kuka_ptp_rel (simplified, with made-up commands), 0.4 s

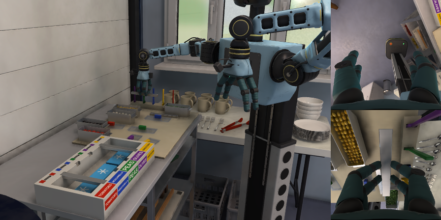R joints 93 121 -102 85 -91 81 -72, 184 -683 128, 0 0 -100, -80 -60 0, 15, tips 19 -15 130, 19 16 130, -19 16 130, -19 -16 130. L joints -11 131 33 126 -47 79 -42, 346 219 339, 0 0 -100, 0 -100 0, 112, tips 19 66 131, 19 -66 131, -19 -66 131, -19 66 131. Torso joints 784. Base. Camera 1025 901 619, -50 -81 -32, -85 53 1

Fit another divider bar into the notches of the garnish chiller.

R: PTP_REL {A1 -0.18, A2 0.39, A3 0.44, A4 1.14, A5 -0.32, A6 0.24, A7 0.77}
R: GRIP(0.3)
L: PTP_REL {A1 0.15, A2 -0.72, A3 -0.61, A4 -0.10, A5 -0.49, A6 0.22, A7 -0.50}
SET_base({forward 39.1, left 44.6, turn_left -4.77})
